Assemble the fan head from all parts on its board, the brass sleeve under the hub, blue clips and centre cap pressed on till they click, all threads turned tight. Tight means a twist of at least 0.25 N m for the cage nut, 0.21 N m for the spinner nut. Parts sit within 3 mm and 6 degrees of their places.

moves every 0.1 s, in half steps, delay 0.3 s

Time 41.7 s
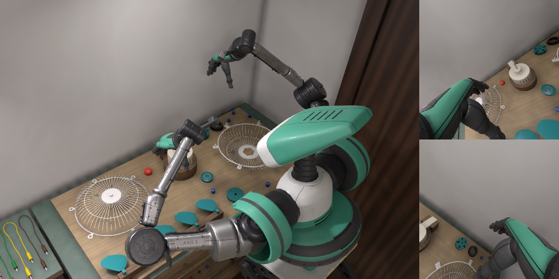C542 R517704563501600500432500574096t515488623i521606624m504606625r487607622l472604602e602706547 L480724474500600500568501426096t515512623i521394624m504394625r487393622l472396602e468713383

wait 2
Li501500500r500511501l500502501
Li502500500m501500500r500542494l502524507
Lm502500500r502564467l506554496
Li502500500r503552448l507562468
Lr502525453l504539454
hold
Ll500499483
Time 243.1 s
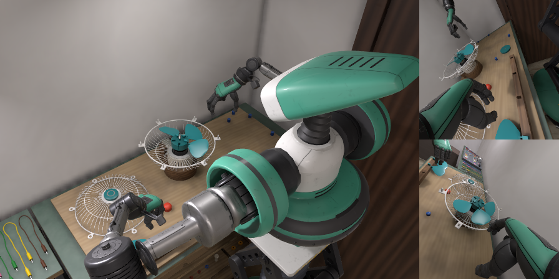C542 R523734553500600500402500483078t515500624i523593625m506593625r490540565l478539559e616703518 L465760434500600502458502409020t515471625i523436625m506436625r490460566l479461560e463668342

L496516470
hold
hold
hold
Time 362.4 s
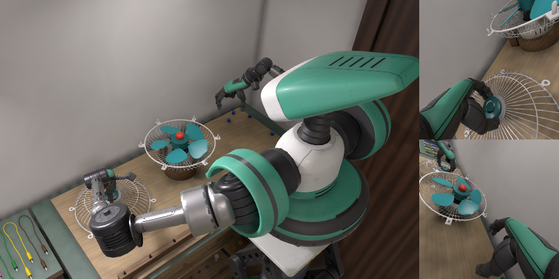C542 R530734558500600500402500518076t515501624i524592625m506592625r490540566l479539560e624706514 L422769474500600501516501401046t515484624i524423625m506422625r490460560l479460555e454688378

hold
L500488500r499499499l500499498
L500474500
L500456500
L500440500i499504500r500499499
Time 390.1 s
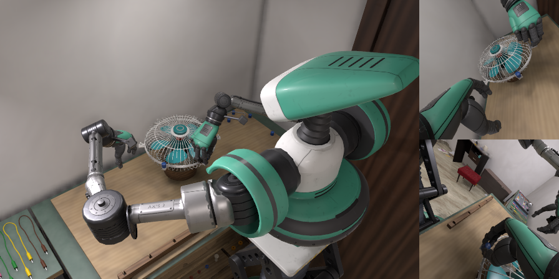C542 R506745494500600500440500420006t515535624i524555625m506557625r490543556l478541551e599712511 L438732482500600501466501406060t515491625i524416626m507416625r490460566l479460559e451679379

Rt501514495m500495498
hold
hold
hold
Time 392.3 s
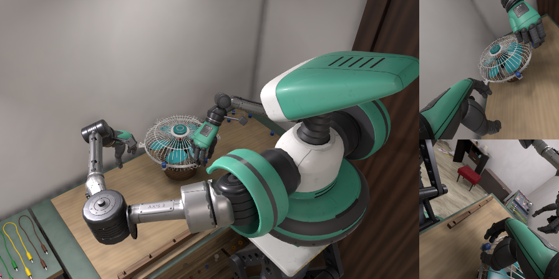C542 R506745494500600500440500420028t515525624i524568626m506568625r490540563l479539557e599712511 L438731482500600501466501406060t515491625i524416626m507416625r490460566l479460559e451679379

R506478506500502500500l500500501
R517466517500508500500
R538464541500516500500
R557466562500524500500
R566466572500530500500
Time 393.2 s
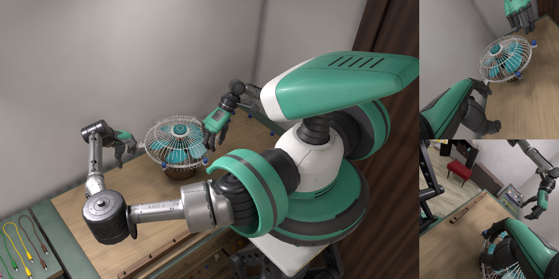C542 R517736506500600500427500431028t515525624i524568626m506568625r490540566l478539559e612708515 L438732482500600501466501406060t515491625i524416626m507416625r490460566l479460559e451679379

R565526574500530500500
R565538571500530500500
R561546569500530500500
R559552568501530499500
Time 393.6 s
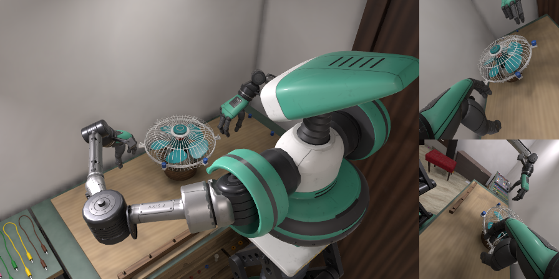C542 R531734523500600500414500449028t515525624i524568626m506568625r490540566l478539559e628703515 L438732482500600501466501406060t515491625i524416626m507416625r490460566l479460559e451679379

R559554568501530499500
R559554568500530500500
R558554566500530500500
R558554566500530500500
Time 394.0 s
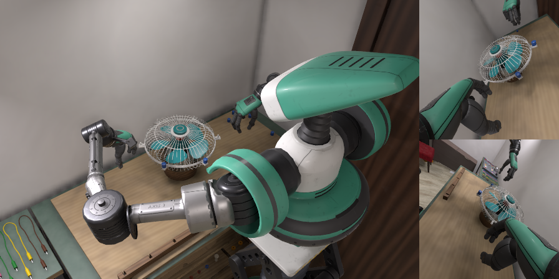C542 R545744538500600500405500470028t515525624i524568626m506568625r490540566l478539559e641700511 L438731482500600501466501406060t515491625i524416626m507416625r490460566l479460559e451679379

R558554566500530500500
R559552568501530499500
R559552568501530499500e506500494
R557554568503530500500e501506496
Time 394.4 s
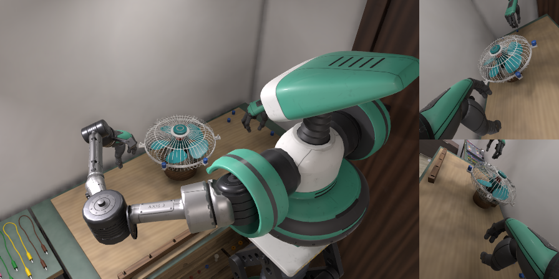C542 R557755552500600499400500491028t515525624i524568626m506568625r490540566l478539559e647698508 L438731482500600501466501406060t515491625i524416626m507416625r490460566l479460559e451679379

R558554566503530500500
R557552565500530500500
R551544559500526500500
R538534544501520499500
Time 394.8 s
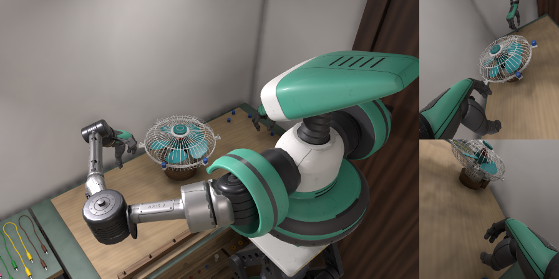C542 R570767567500600500401500514028t515525624i524568626m506568625r490540566l478539559e649699506 L438731482500600501466501406060t515491625i524416626m507416625r490460566l479460559e451679379

R525524528501512499500
R510510513
R503502503500502500500
hold
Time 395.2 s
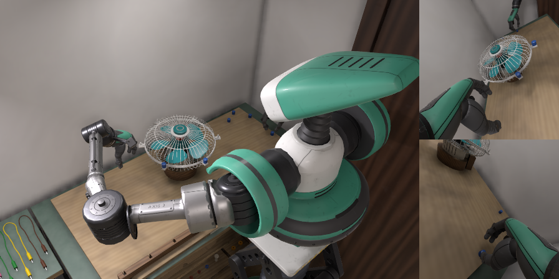C542 R581777579500600500405500532028t515525624i524568626m506568625r490540566l478539559e646703506 L438731482500600501466500406060t515491625i524416626m507416625r490460566l479460559e451679379

hold
hold
R501504499
R503506497
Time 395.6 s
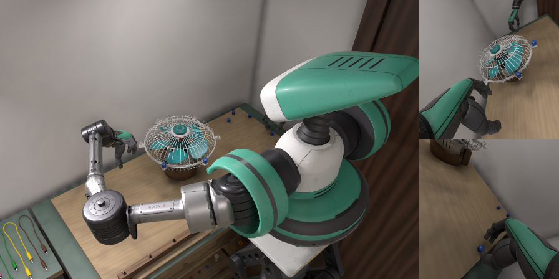C542 R583778580500600499406500535028t515525624i524568626m506568625r490540566l478539559e645704506 L438731482500600501466501406060t515491625i524416626m507416625r490460566l479460559e451679379

R501508496
R501508496
R501510499
R500510500
R500510500
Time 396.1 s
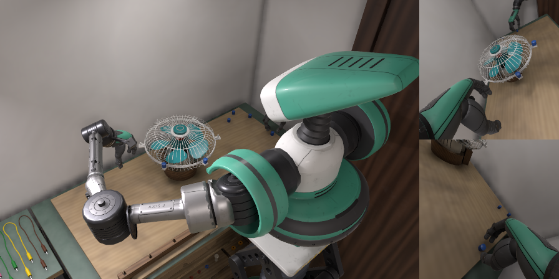C542 R583779580500600499406500535028t515525624i524568626m506568625r490540566l478539559e645704506 L438731482500600500466500406060t515491625i524416626m507416625r490460566l479460559e451679379

R500508500
R500508500
R500510500
R500510500
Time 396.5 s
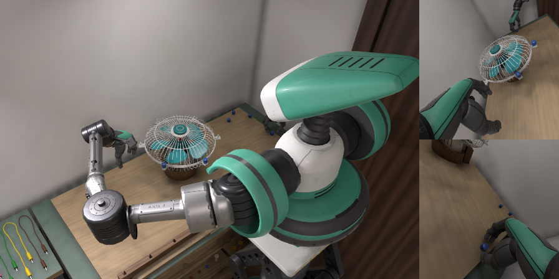C542 R583782580500600499406500535028t515525624i524568626m506568625r490540566l478539559e644705505 L438731482500600501466500406060t515491625i524416626m507416625r490460566l479460559e451679379

R500510500
R500510500
R500508500
R501500499
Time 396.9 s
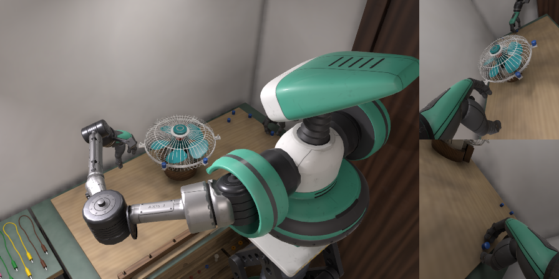C542 R583784580500600499406500535028t515525624i524568626m506568625r490540566l478539559e643706505 L438731482500600501466501406060t515491625i524416626m507416625r490460566l479460559e451679379

hold
hold
hold
hold
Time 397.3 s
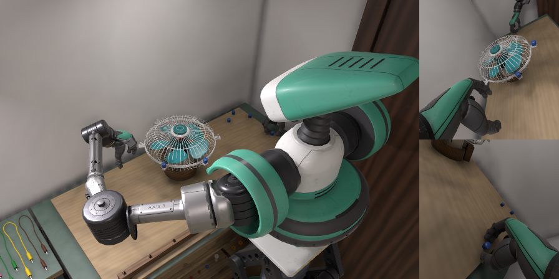C542 R583784580500600499406500535028t515525624i524568626m506568625r490540566l478539559e642707505 L438731481500600501466501406060t515491625i524416626m507416625r490460566l479460559e451679379

hold
R500496500t499502500i499496500m500497500
R501494499t500505500i499494500m500495500
Ri500494500
R499498499t500504500i500494500m500495500
Rt500504500i500494500m500495500
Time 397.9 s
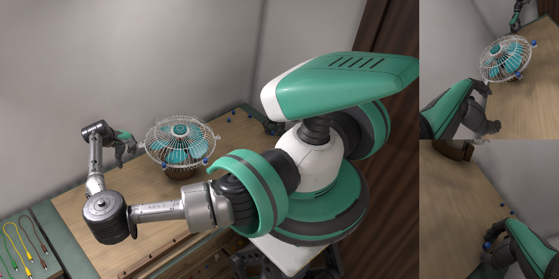C542 R583784580500600499406500535025t515526624i524567626m506567625r490540566l478539559e642707505 L438731482500600501466501406060t515491625i524416626m507416625r490460566l479460559e451679379

Rt500504500i500494500m500495500
Rt500504500i500493499m500495500
Rt500504500i500493499m500495500
Rt500501499i500497499m500499499
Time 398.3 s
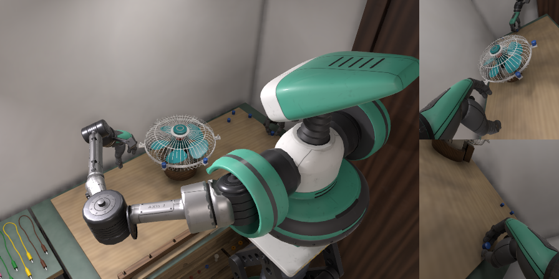C542 R583784580500600500406500535013t515532624i524559626m506560625r490540566l478539559e643706505 L438731482500600501466501406060t515491625i524416626m507416625r490460566l479460559e451679379

Rt500507498i499497499m500498499r500500499l501500499
Rt501513496i498496498m500496497r500500497l501500497
Rt502516495i498494498m500494497
R499496499t502514495r500500497
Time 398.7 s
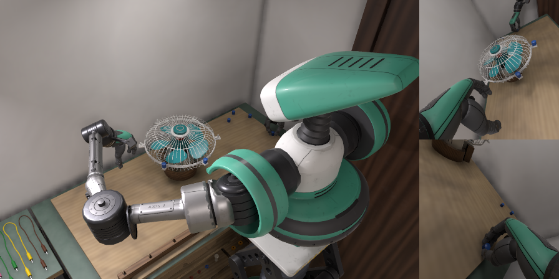C542 R583784580500600500406500535009t515532625i524554626m506558625r490540566l478539559e643706505 L438731482500600501466501406060t515491625i524416626m507416625r490460566l479460559e451679379

R494482494500504500500i499492497m499493497r500500497l501501497
R486466489500510500500t501513496
R469454475500520500500i498492497r500500497
R452446460500528500500r500500497l500500498
